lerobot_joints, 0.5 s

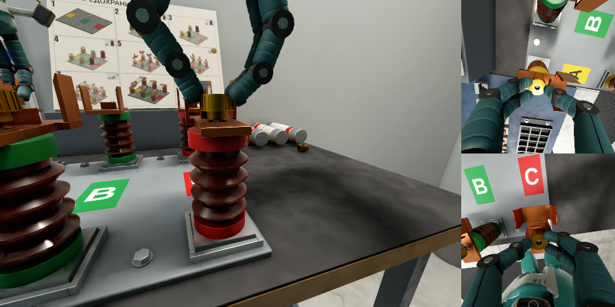R joints 120 64 -63 135 -69 93 26, 325 -104 152, 2 0 -100, -27 -96 -1, 18, tips 0 -18 145, 12 17 146, -12 17 146. L joints 121 48 -76 64 -81 98 -139, 620 138 152, -1 0 -100, -100 4 1, 16, tips 0 17 144, 12 -16 146, -12 -16 146. Torso joints 391. Base. Camera 179 -43 142, 85 -44 -29, -46 -89 0
{"right_j1.pos": 119.8, "right_j2.pos": 63.7, "right_j3.pos": -63.2, "right_j4.pos": 135.2, "right_j5.pos": -68.6, "right_j6.pos": 93.0, "right_j7.pos": 26.4, "right_grip.pos": 15, "right_thumb_x.pos": 0.0, "right_thumb_y.pos": -18.2, "right_thumb_z.pos": 145.0, "right_index_x.pos": 11.5, "right_index_y.pos": 17.2, "right_index_z.pos": 145.9, "right_middle_x.pos": -11.5, "right_middle_y.pos": 17.2, "right_middle_z.pos": 146.0, "left_j1.pos": 121.0, "left_j2.pos": 47.6, "left_j3.pos": -75.8, "left_j4.pos": 63.8, "left_j5.pos": -80.6, "left_j6.pos": 98.1, "left_j7.pos": -138.6, "left_grip.pos": 13, "left_thumb_x.pos": 0.0, "left_thumb_y.pos": 16.9, "left_thumb_z.pos": 144.4, "left_index_x.pos": 11.5, "left_index_y.pos": -16.4, "left_index_z.pos": 145.8, "left_middle_x.pos": -11.5, "left_middle_y.pos": -15.7, "left_middle_z.pos": 146.0, "t1.pos": 391.3, "forward.pos": 0.0, "left.pos": 0.0, "turn_left.pos": 0.0}

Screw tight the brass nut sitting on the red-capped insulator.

{"right_j1.pos": 127.4, "right_j2.pos": 66.2, "right_j3.pos": -72.1, "right_j4.pos": 135.5, "right_j5.pos": -67.2, "right_j6.pos": 87.4, "right_j7.pos": 91.5, "right_grip.pos": 3, "right_thumb_x.pos": 0.0, "right_thumb_y.pos": -11.9, "right_thumb_z.pos": 142.9, "right_index_x.pos": 11.5, "right_index_y.pos": 14.0, "right_index_z.pos": 144.8, "right_middle_x.pos": -11.5, "right_middle_y.pos": 13.1, "right_middle_z.pos": 145.0, "left_j1.pos": 122.3, "left_j2.pos": 47.7, "left_j3.pos": -77.1, "left_j4.pos": 63.6, "left_j5.pos": -79.3, "left_j6.pos": 97.8, "left_j7.pos": -117.4, "left_grip.pos": 19, "left_thumb_x.pos": 0.0, "left_thumb_y.pos": 21.1, "left_thumb_z.pos": 144.7, "left_index_x.pos": 11.5, "left_index_y.pos": -20.8, "left_index_z.pos": 146.2, "left_middle_x.pos": -11.5, "left_middle_y.pos": -19.9, "left_middle_z.pos": 146.0, "t1.pos": 390.9, "forward.pos": 0.1, "left.pos": 0.1, "turn_left.pos": 0.0}
